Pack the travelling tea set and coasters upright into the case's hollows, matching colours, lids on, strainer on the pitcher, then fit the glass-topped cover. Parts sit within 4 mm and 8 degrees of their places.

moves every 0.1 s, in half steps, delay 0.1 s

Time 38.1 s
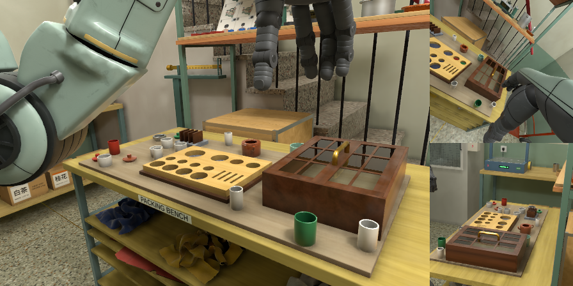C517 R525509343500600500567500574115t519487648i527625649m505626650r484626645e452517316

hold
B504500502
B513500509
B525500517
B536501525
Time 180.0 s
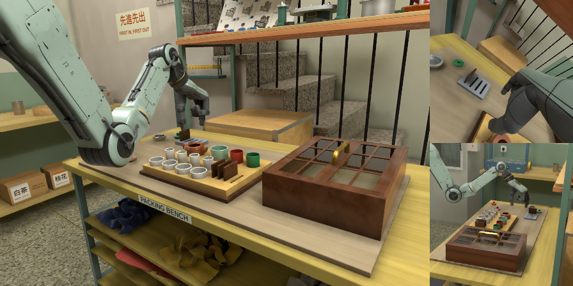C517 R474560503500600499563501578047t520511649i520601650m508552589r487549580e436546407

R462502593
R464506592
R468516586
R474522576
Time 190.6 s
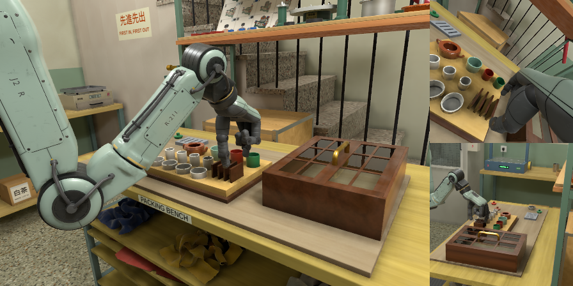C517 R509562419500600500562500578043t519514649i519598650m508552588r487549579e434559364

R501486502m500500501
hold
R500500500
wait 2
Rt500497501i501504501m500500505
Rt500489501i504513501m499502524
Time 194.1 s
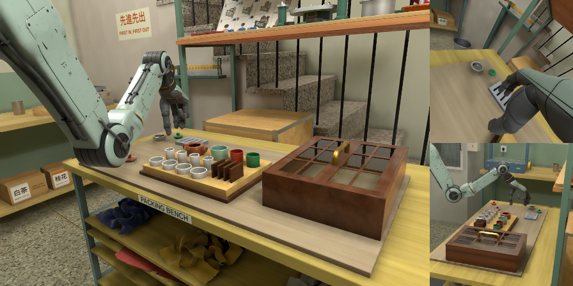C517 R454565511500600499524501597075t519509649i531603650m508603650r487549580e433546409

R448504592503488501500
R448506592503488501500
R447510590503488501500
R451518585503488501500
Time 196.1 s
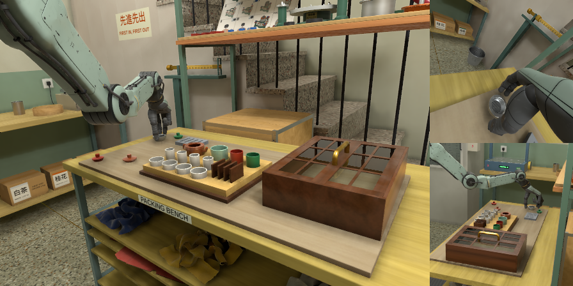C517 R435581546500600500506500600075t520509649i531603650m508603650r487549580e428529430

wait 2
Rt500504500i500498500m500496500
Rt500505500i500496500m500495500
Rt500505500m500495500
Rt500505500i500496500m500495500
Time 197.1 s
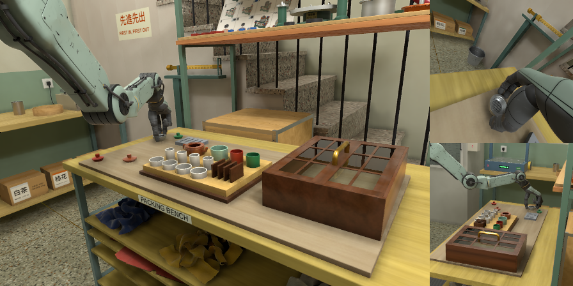C517 R435581546500600500506500600058t520517649i531595650m508593650r487549580e428530430

Rt500504500i500495500m500495500
Rt500504500i500494500m500495500
Rt500499500i500494500m500500499
Rt500502500i500499500m500499500
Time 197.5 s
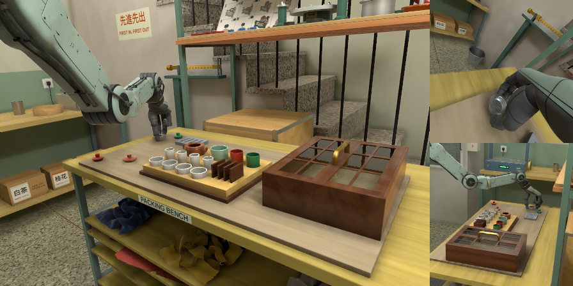C517 R435581546500600500506500600051t520520649i531590650m508589650r487549580e428530430

Rt500507499i500498499m500498499r500500498
Rt501512498i499497499m500495499r500500496
R502488499i499496499
R502470499t501511499i499494499m500494499r500500496
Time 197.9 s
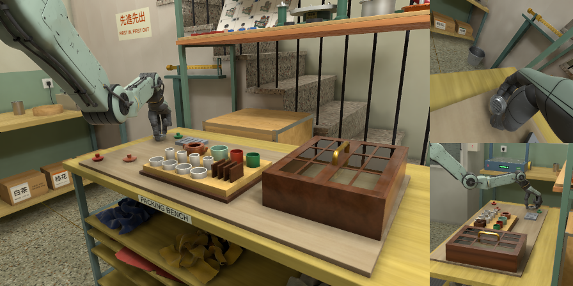C517 R435581546500600500506500600050t520521648i531590650m508589650r487549577e428530430

R504446494500504500500r500500497
R509422487500510500500r500500497
R521416471500514500500r500500497
R536424452499516498500
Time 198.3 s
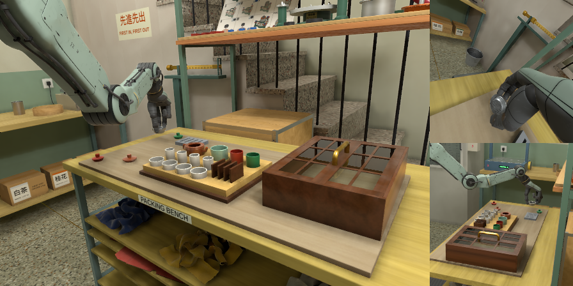C517 R436567544500600501511499599049t520521649i531590650m508588650r487549573e429531429

R548444435497516499500r500501497
R558466424498516501500
R563486416498516501500r500501497
R566496415497516499500
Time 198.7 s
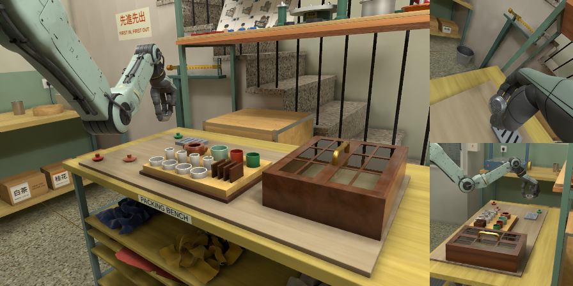C517 R449556526500600501525499597049t520521649i531590650m508588650r487550570e432538420

R566500413497516499500r500501498
R566502413498516501500
R566502413498516501500
R566502413497516499500r499501499
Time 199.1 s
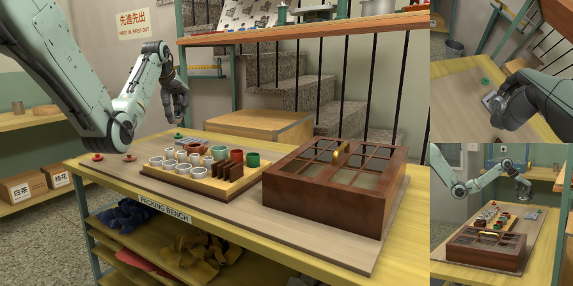C517 R462556510500600502535499594049t520521649i531590650m508588650r487551568e436546407

R566502413497516499500
R566502413497516499500
R566502413497516499500
R566502413497516499500
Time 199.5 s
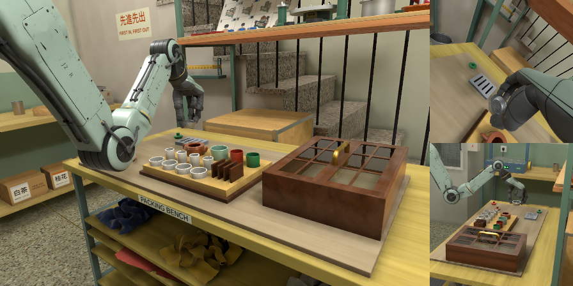C517 R476556491500600501546499589049t520521649i531590650m508588650r486552567e438551396

R566504413498516501500
R566506413498516501500
R562510419497514499500
R557518426497514499500
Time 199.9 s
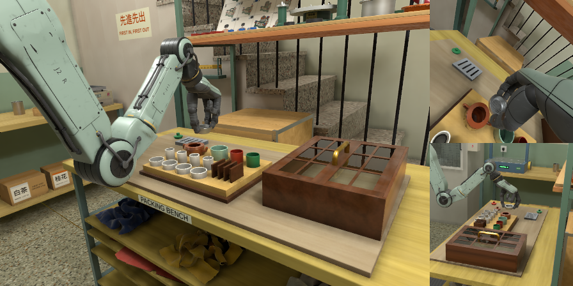C517 R490557471500600501557499582049t520521649i531590650m508588650r486552567e440554386

R543526442497512499500
R524530468
R509526487499502498500
R503512496
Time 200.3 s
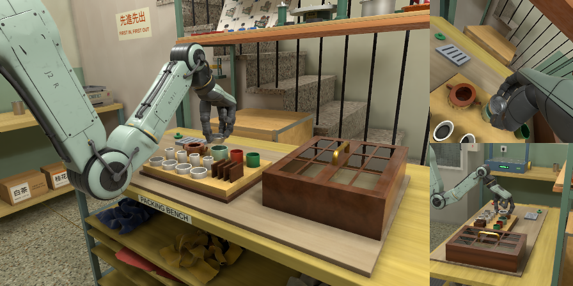C517 R498563461500600500562500579049t520521649i531590650m508588650r486552567e439556380

hold
R500500500
hold
R500502500
R502506499
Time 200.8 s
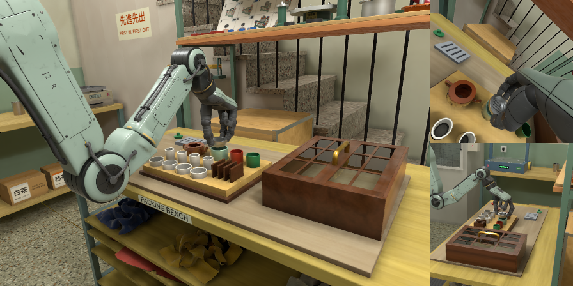C517 R498564461501600500562499578049t520521649i531590650m508588650r486552567e438556380

R502510499
R500512500
R500514500
R500518500
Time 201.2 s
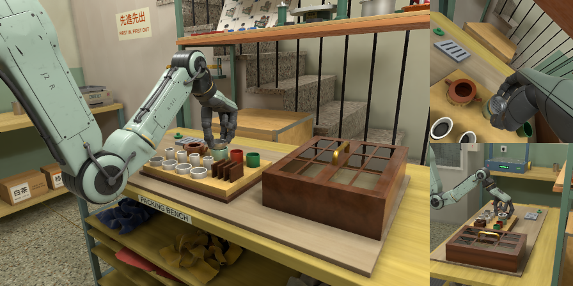C517 R498566461501600500562500578049t520521649i531590650m508588650r486552567e437556378

R500516500
hold
hold
Rt500508499i500496500m500496499
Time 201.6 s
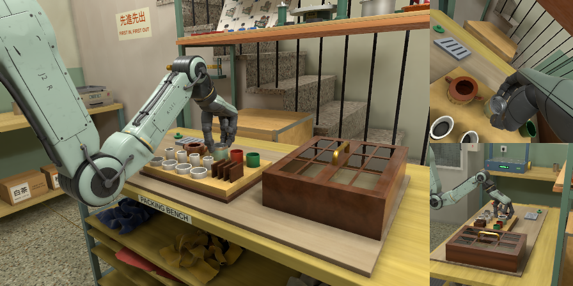C517 R498569461501600500562500578049t520521649i531590650m508588650r486552567e437557378

R500498500t500503500i500499500m500498500
Rt500499500i500501500m500501500
hold
Rt500499500i500501500m500501500
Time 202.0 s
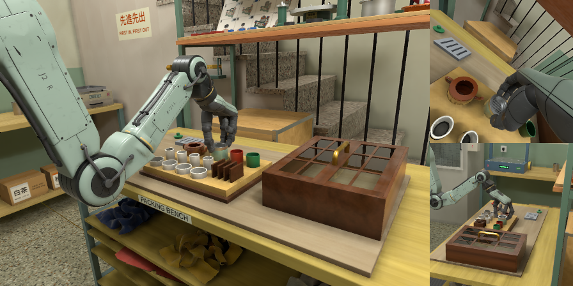C517 R498568461501600500562500578052t520519649i531591650m508589650r486552567e437557378

Ri500501500m500501500
Rt500497500i500503500m500503500
R500496500t500494500i500506500m500508500r500499504
R500484500t500494500i500507500m500509500r500499506
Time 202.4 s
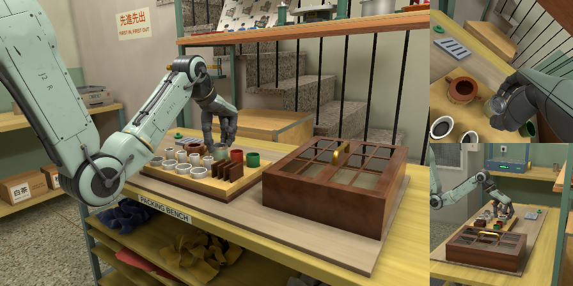C517 R498568461501600500562500578056t520518649i531593650m508591650r486552567e437557378

R500472500t500496500r501499506
R500468500t500499500r501499507
R500472500r501499506
R500484500r500498505
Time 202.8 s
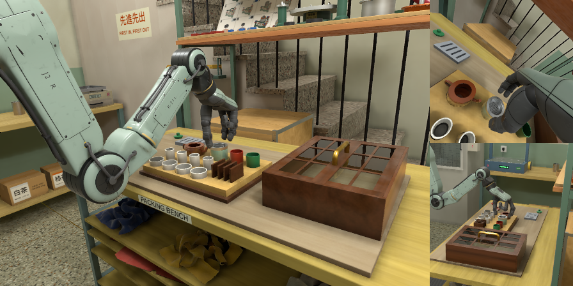C517 R498562461501600500562499578067t519513649i531599650m508599650r487550575e439556380

Rr500499503
hold
hold
R483500506500498500500t500503500i500497500m500496500
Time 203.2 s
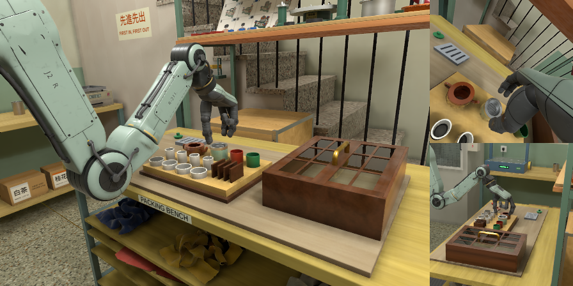C517 R498561461501600500562499578067t519513649i531599650m508599650r487548579e439556381

R462502513500494500500t500507500i500493500m500493500
R438504518500486500500t500510500i500490500m500490500
R420506523500480500500t500511500i500489500m500489500
R410508526499476503500t500511500i500489500m500489500
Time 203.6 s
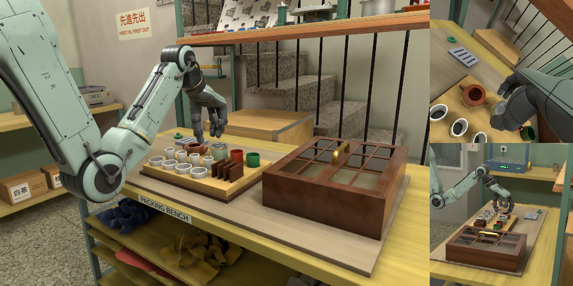C517 R486562465501600500554499584048t520522649i531589650m508589650r487548579e435557379

R406508527499476503500t500509500i500495500m500494500
R404508528500476500500t500503500i500495500m500495500
R404506528500476500500i500499500m500499500
R404506528501476502500t500503499i500496499m500496499r500500499
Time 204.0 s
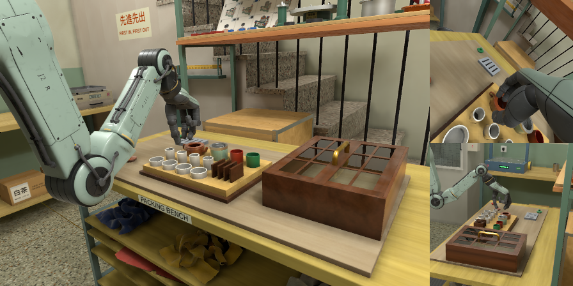C517 R464564471501600500538500593034t520529649i531582650m508582650r487548579e429558378

R404508528501474502500t500502500i500499500m500499500r500500501
R404508528501474502500t500503500i500498500m500498500r499500500
R405508530501476502500t500501500i500501500m500501500r500500501
R405508530501476502500
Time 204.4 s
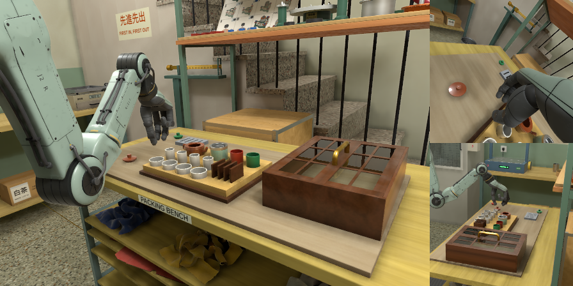C517 R443565477501600500519500598030t520532649i531580650m508580650r486548580e425558379

R406512527501476502500i500501500
R412518525499476503500t500499500
R422522524499478503500
R446524518501486502500
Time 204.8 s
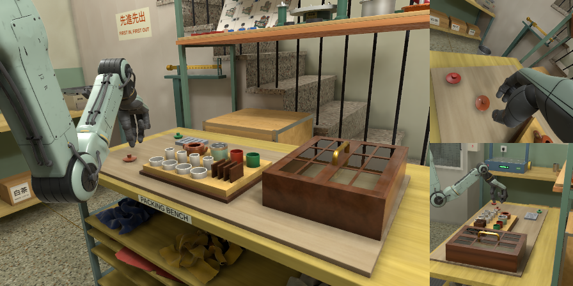C517 R423569483501600499501501600031t520531649i531581650m508581650r487548580e422557381

R469524509501492502500
R487514505501496502500
hold
R500500500
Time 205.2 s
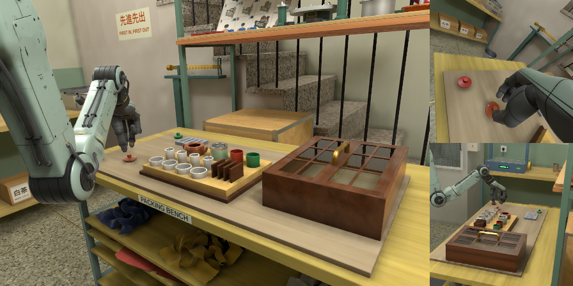C517 R419572485500600500497500600031t520531649i531581650m508581650r487548580e421558380

hold
R502502499
R506508499
R509518500
R507522501
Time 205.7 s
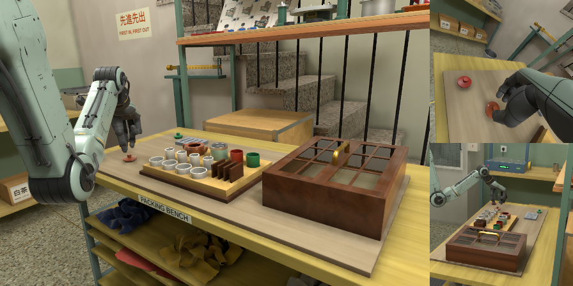C517 R419574484500600500497500600031t520531649i531581650m508581650r487548580e421558379

R503524501
R500524500
R500520500
R502512499
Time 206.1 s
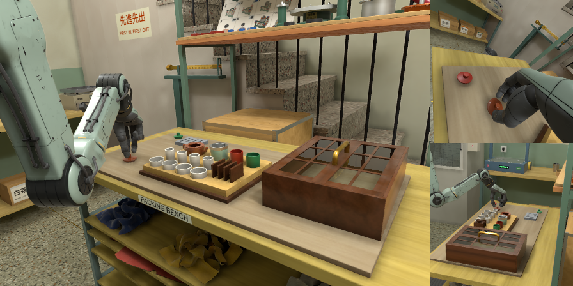C517 R420579485500600500497500600031t520531649i531581650m508581650r487548580e421558377

hold
R500500500
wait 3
Rt500503500i500497500m500497500
Rt500505500i500495500m500495500
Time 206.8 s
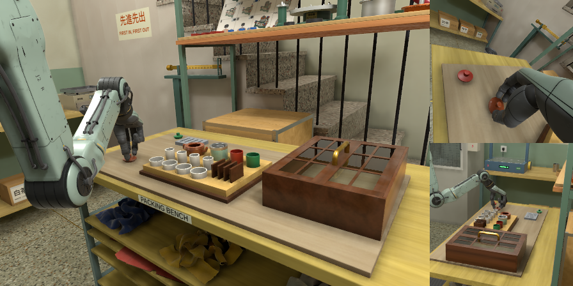C517 R420580484500600500497500600030t520532649i531581650m508581650r487548580e421558376

hold
Rt500504500i500495500m500495500
Rt500504500i500495500m500495500
Rt500504500i500495500m500495500
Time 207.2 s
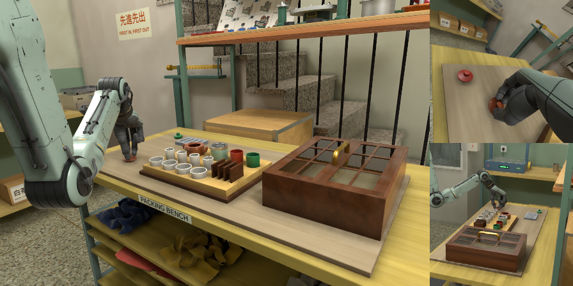C517 R420580484500600500497500600019t520537649i531574650m508574650r487548580e421558376

Rt500504500i500495500m500495500
Rt499504500i500495500m500495500
Rt499504500i500495500m500495500
Rt500499500i500494500m500495500
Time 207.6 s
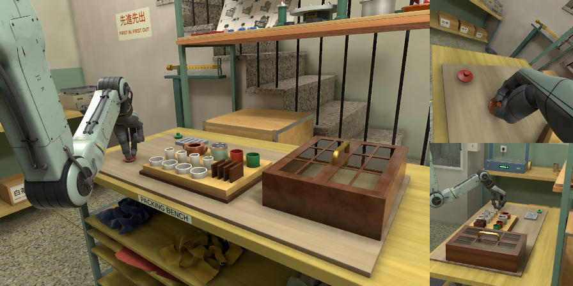C517 R420580484500600500497500600009t519541649i531569650m508568650r487548580e421558376

Ri500494500m500495500
Ri500494500m500495500
Rt500507498i499499499m500499499r500500499
Rt501513497i499500498m499499498r500500497
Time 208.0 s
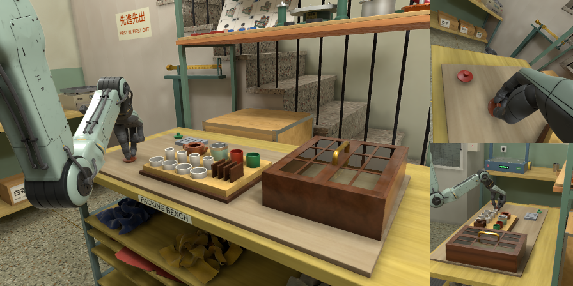C517 R420580485500600500497500600007t519538649i531564651m508564650r487549580e421558377

Rt501516496i499499498m499499498r500500496
Rt501513497i499497498m499497498
R500492500t501510497i499494498m500496498r500500496
R500474500500502500500
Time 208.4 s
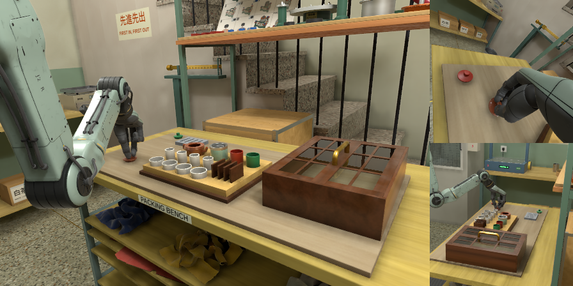C517 R420579484500600500497500600004t519543648i531567650m508566649r487549576e421558377

R507448501500508500500r500500497
R519426497500516500500r500501497
R539420493500522500500
R562432489500524500500r500501497
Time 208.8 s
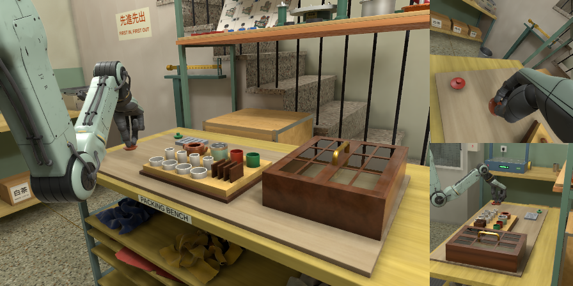C517 R425565484500600500509500600004t519543648i531566650m508565649r487549572e422557383

R581450488500526500500
R596472485498526501500r500501497
R601486482497526499500
R603496481499526498500
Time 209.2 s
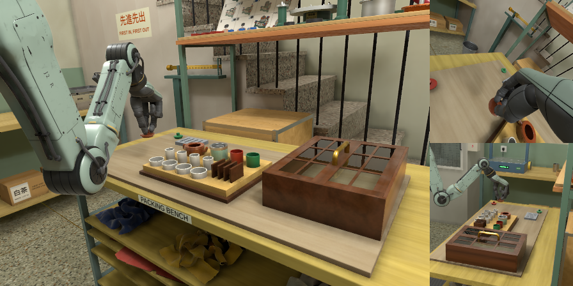C517 R445558480499600500528500596004t519543648i531566650m508565649r487550569e427556386

R603500481499526498500r499501499
R603504481499526498500
R599508483501526497500
R591514485501524497500
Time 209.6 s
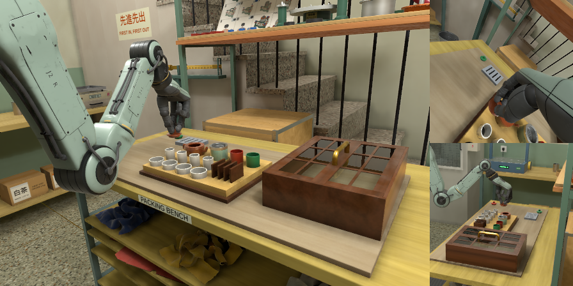C517 R467559476499600500547500588004t519543648i531566650m508565649r486551568e432555386

R568518488499518498500
R539524493499512498500
R517522498
hold
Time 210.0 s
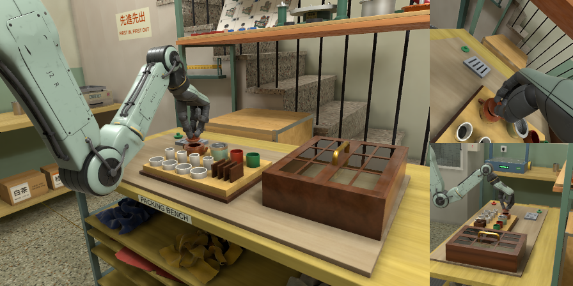C517 R478563474500600500555500584004t519543648i531566650m508565649r486551568e434556384

hold
R500500500
hold
R502502499
R502502499
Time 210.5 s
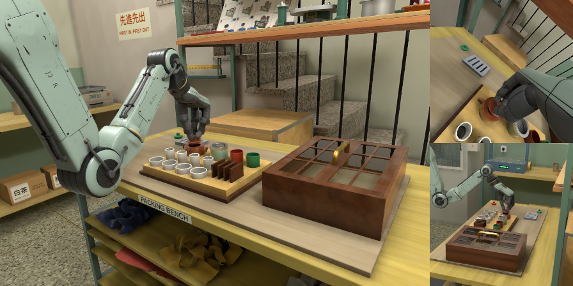C517 R478564474500600500555500584004t519543648i531566650m508565649r486551568e434556384

R502506499
R502510499
R500512500
R500512500
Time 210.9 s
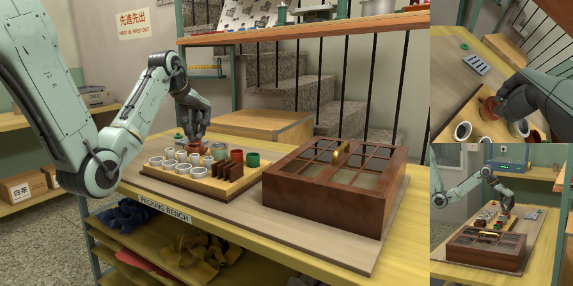C517 R478565474500600500555500584004t519543648i531566650m508565649r486551568e433556383

R500510500
hold
hold
hold
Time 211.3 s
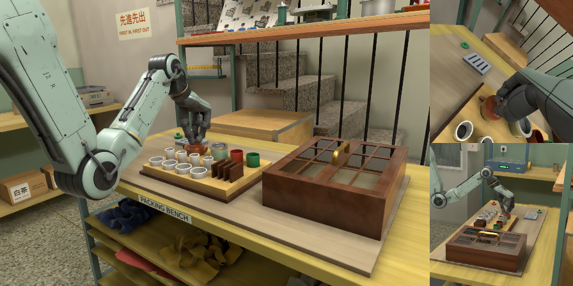C517 R478567474500600500555500584004t519543648i531566650m508565649r486551568e433556382

R500502500t500504499i499497499m500498499
Rt500499500i500499500m500499500
Ri500501500m500501500
R500502500
Rt500500499i500502500m500502500
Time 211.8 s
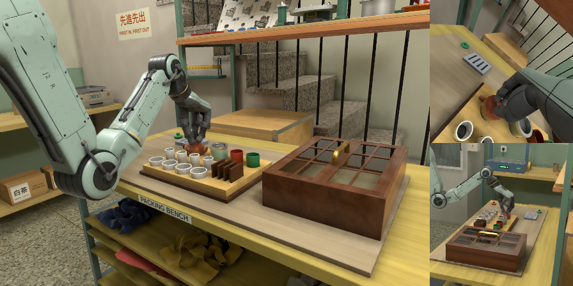C517 R478567474500600500555500584007t519541649i531567650m508566649r486551568e433556382

Rt500499500i500502500m500502500
Rt500495500i500507500m500506500r500500501
Rt500492500i501512500m500513500r500498505
R500500500t500490500i499516499m500515500r501499506
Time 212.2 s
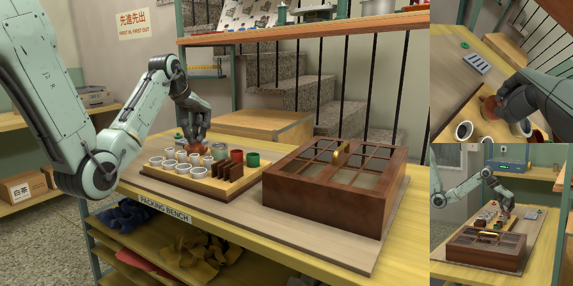C517 R478567474500600500555500584013t519539648i531570650m508570649r486551568e433556382

R500496500t501494500i499515499m500509500r501499506
R500480500i499505500r501499506
R496464502i500498501r500499506
R481462503500496500500r500499504
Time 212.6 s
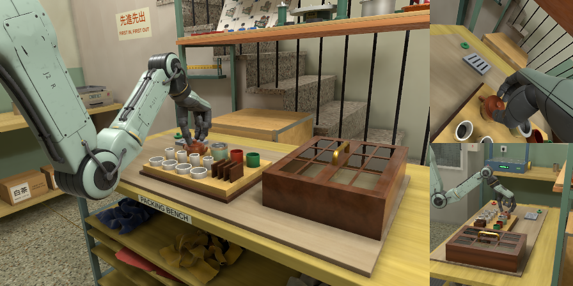C517 R478564474500600500555500584033t520531648i531585649m508582649r487549576e434556384

R461466507500490500500r500499502
R435474513500484500500
R413482515500478500500r500500501
R403492516498476501500
